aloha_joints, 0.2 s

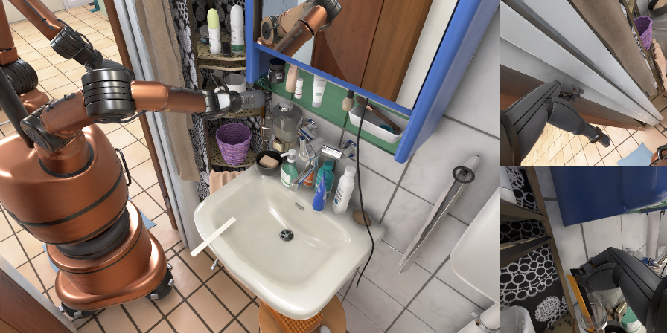R joints -108 -35 -127 109 -3 -36 19, 584 -445 1110, 86 28 -41, 40 -89 23, 0, tips 13 36 104, 16 45 105, 5 43 105, -9 37 47. L joints -52 12 1 141 -72 43 109, 296 -24 1075, 0 0 -100, -100 0 0, 81, tips 13 10 103, 18 -89 104, 3 -89 105, -11 -90 102. Torso joints 146. Camera -77 -1059 1680, 49 51 -71, 71 -70 0
[-0.916, 0.218, 0.023, 2.455, -1.249, 0.756, 1.894, 1.00, 0.013, 0.010, 0.103, 0.018, -0.089, 0.104, 0.003, -0.089, 0.105, -0.011, -0.090, 0.102, -1.882, -0.616, -2.213, 1.902, -0.045, -0.634, 0.333, 0.00, 0.013, 0.036, 0.104, 0.016, 0.045, 0.105, 0.005, 0.043, 0.105, -0.009, 0.037, 0.047, 0.146]

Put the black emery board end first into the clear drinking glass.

[-0.916, 0.217, 0.023, 2.454, -1.247, 0.757, 1.892, 1.00, 0.013, 0.010, 0.103, 0.018, -0.089, 0.104, 0.003, -0.089, 0.105, -0.011, -0.090, 0.102, -1.868, -0.627, -2.193, 1.905, -0.038, -0.637, 0.313, 0.01, 0.013, 0.035, 0.104, 0.017, 0.046, 0.105, 0.005, 0.044, 0.105, -0.009, 0.037, 0.047, 0.146]
